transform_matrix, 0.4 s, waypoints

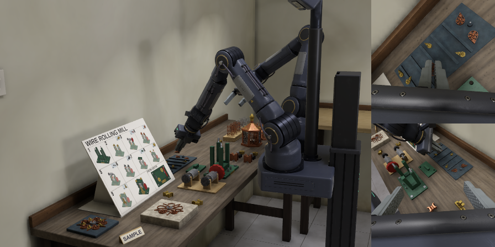R 364 -234 277, 45 65 -61, 78 -62 -9, 110. L 567 -7 94, 56 -19 -81, -72 -60 -35, 5. Camera -203 1873 670, 35 -91 -22, -93 -36 -2
right matrix: 0.437 0.776 0.454 0.364 0.431 -0.624 0.652 -0.234 0.790 -0.089 -0.607 0.277; gripper: 0.110
left matrix: 0.414 -0.718 0.560 0.567 -0.776 -0.600 -0.194 -0.007 0.475 -0.355 -0.805 0.094; gripper: 0.005

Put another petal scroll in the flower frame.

right matrix: 0.437 0.776 0.455 0.364 0.432 -0.624 0.651 -0.232 0.789 -0.088 -0.608 0.277
left matrix: 0.545 -0.575 0.610 0.563 -0.628 -0.762 -0.157 0.095 0.555 -0.297 -0.777 0.183
